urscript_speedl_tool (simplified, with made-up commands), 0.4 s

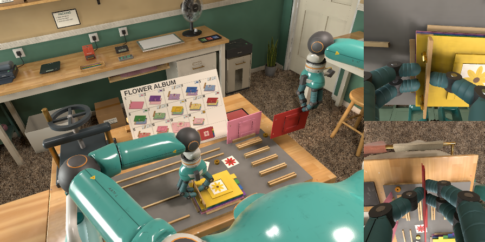R 398 554 793, 0 100 1, 34 1 -94, 0, tips 0 -7 145, 12 7 146, -12 6 147. L -21 716 567, 4 100 -1, 94 -3 34, 9, tips 0 13 129, 12 -13 130, -12 -13 130. Base. Camera 1638, -6 59 81, 100 10 0

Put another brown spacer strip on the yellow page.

right: speedl(in_tool([0.000, 0.000, 0.000, 0.00, 0.00, 0.00]), a=5)
right: rq_move(255)
right: set_thumb([0.000, -0.004, 0.004])
right: set_index([0.000, 0.000, 0.000])
right: set_middle([0.000, 0.000, 0.000])
left: speedl(in_tool([-0.005, 0.005, -0.005, 0.00, 0.00, 0.00]), a=5)
left: rq_move(250)
left: set_thumb([0.000, -0.008, -0.003])
left: set_index([0.000, 0.007, -0.003])
left: set_middle([0.000, 0.007, -0.003])
set_base([0.000, 0.000, 0.000])
